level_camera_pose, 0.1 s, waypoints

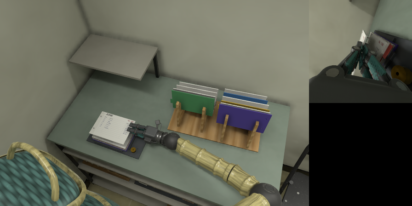R -243 1129 669, -92 0 38, 0 100 1, 3. Base. Camera 1213, -9 80 59, 99 11 0
R439782417408500538500600501003 B500500500

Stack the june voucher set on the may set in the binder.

R439786417408505538505600498000
